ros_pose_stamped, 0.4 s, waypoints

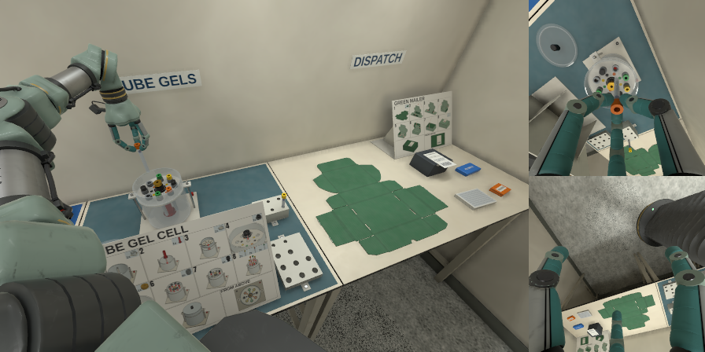R 308 -459 1346, 0 0 -100, 0 100 0, 142, tips 0 -82 147, 71 41 147, -71 41 147. L 376 711 1171, 0 0 -100, 64 77 0, 12, tips 0 13 146, 11 -7 146, -13 -7 146. Base. Head 33 40. Camera 95 47 1550, 64 41 -65, 54 -84 0
right_pose: {position: {x: 0.3077, y: -0.4593, z: 1.3457}, orientation: {x: 0.000, y: -1.000, z: 0.000, w: 0.001}}
right_gripper: {position: 0.1421}
right_thumb: {thumb_x: 0.0000, thumb_y: -0.0818, thumb_z: 0.1467}
right_index: {index_x: 0.0707, index_y: 0.0408, index_z: 0.1467}
right_middle: {middle_x: -0.0707, middle_y: 0.0408, middle_z: 0.1467}
left_pose: {position: {x: 0.3760, y: 0.7112, z: 1.1713}, orientation: {x: 0.339, y: 0.941, z: 0.000, w: 0.003}}
left_gripper: {position: 0.0117}
left_thumb: {thumb_x: 0.0000, thumb_y: 0.0133, thumb_z: 0.1460}
left_index: {index_x: 0.0112, index_y: -0.0069, index_z: 0.1461}
left_middle: {middle_x: -0.0130, middle_y: -0.0074, middle_z: 0.1463}
base: {forward: 0.0000, left: 0.0000, turn_left: 0.000}
head: {pan: 0.572, tilt: 0.700}

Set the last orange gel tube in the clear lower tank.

right_pose: {position: {x: 0.3082, y: -0.4591, z: 1.3456}, orientation: {x: -0.001, y: -1.000, z: 0.000, w: 0.000}}
left_pose: {position: {x: 0.3669, y: 0.7246, z: 1.1547}, orientation: {x: 0.333, y: 0.943, z: 0.001, w: 0.000}}
left_gripper: {position: 0.0000}
left_thumb: {thumb_x: 0.0000, thumb_y: 0.0036, thumb_z: 0.1417}
left_index: {index_x: -0.0015, index_y: -0.0014, index_z: 0.1391}
left_middle: {middle_x: 0.0006, middle_y: 0.0003, middle_z: 0.1386}
base: {forward: 0.0006, left: -0.0005, turn_left: 0.000}
